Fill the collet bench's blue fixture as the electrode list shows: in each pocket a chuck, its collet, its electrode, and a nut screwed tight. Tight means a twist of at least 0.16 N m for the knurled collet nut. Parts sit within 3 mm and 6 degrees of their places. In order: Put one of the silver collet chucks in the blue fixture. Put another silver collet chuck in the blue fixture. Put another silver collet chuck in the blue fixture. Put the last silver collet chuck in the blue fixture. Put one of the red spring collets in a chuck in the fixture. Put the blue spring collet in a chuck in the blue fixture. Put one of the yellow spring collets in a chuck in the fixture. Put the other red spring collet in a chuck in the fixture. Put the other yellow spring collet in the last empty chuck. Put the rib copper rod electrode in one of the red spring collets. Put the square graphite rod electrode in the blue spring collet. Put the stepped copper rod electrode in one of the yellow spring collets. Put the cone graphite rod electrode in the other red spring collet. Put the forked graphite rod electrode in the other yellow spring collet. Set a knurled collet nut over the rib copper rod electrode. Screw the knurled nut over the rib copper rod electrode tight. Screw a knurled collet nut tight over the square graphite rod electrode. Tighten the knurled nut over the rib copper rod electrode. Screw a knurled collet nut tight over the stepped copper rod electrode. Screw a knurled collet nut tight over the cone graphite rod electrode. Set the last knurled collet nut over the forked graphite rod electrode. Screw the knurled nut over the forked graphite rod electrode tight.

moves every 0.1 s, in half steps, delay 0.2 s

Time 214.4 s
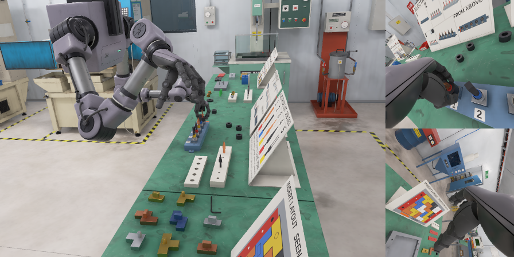C522 R492556432492582443589481460096t515488623i526605624m505606625r484606622l460602603e425583470 L506650657500600500409500458028t515474624i522431626m505431625r489460566l473462560e402602657

L499500501500610500500t501486497i500506498m500506498r500500497l500500497
L499500501497610500500t502482495i499509497m500509497
L499500501497612500500i499510498m500508498r500500497
L500498503499608501500t501485496i499510498r500500497l500500498
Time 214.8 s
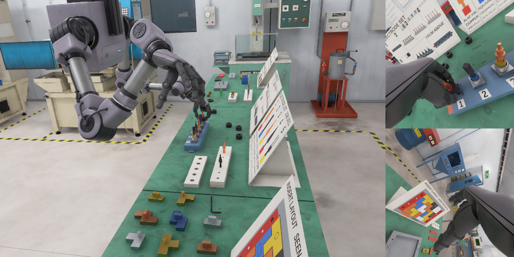C522 R491556432492582443590481460096t515488623i526605624m505606625r484606622l460602603e425583470 L506650658500600502404499528026t515472624i522431625m505431625r489460564l473462558e405590682

L500500503499608501500l500500498
L500498503497604500500t500489497i499508498m500506498
L500498500497566500500t500496499i500502499m500502499r500500501l500500501
L500498500499516501500t501500500i500499500m500499500
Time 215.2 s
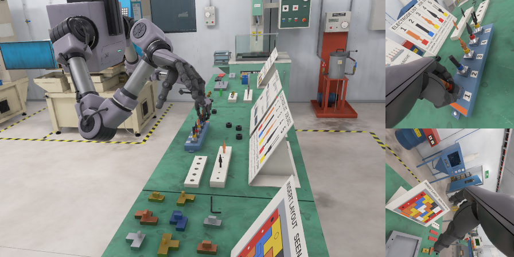C522 R491556432492582443589481460096t515488623i526605624m505606625r484606622l460602603e425583471 L506650658501600501453499588025t515472624i522431626m505432625r489460561l473462556e421583692

L499500501500458503500t501500500
L499500501499414501500t500500499i500499500m500499500r500500501
L497500497500396500500t500501500i500499500m500499500
L499500496499390499500t500503500i500498500m500497500
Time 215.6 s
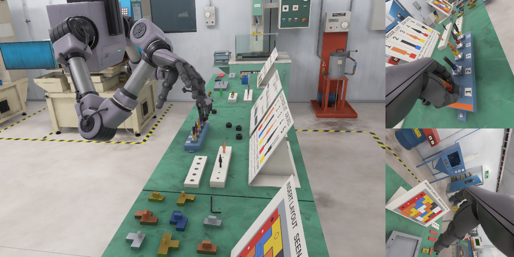C522 R492556432492582443590481460096t515488623i526605624m505606625r484606622l460602603e425583470 L506650659500600501451499587028t516473624i523429626m505430625r489460562l473462557e417582692

L500500497500390497500
L500500497501390499500
L501500496501390499500t500502500r500500501l500500501
L503498497503394497500t499499500i500504499m500501500r500500503l500500503
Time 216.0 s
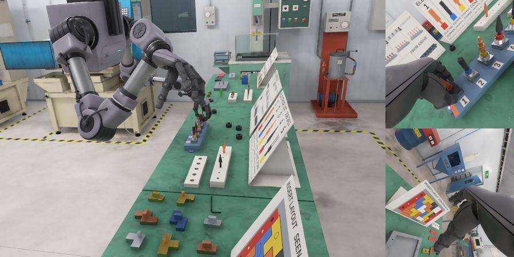C522 R491556432492582443590481460096t515488623i526605624m505606625r484606622l460602603e425583470 L506650658499600500403499525033t516475624i523427626m505427625r489460563l473462557e403593676

L501498499504412499500t499496500i499507499m500504500r500500503
L501500499503434500500t499496500
L501500499503464500500i500499500m500505500
L500500500503488500500t501502500i500498500m500505500
